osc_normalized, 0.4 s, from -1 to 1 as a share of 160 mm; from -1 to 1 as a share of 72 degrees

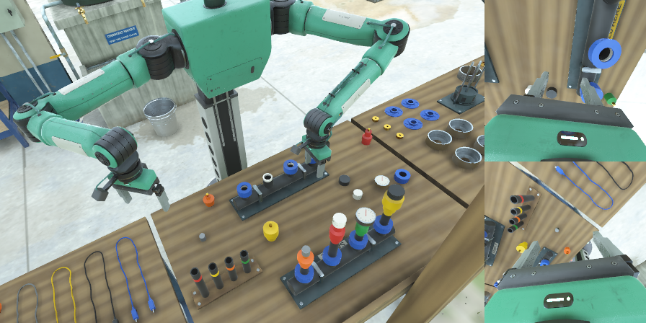R 489 -465 321, 0 0 -100, -71 -70 0, 110. L 502 99 125, 0 -1 -100, -100 9 0, 66. Base. Camera 1093 -414 983, -64 26 -72, 48 87 -11

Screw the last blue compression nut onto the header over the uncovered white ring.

[-0.001, -0.002, 0.000, 0.000, 0.000, 0.000, -0.99, 0.283, 0.613, -0.086, 0.002, -0.002, 0.243, -0.32, 0.000, 0.000, 0.000]
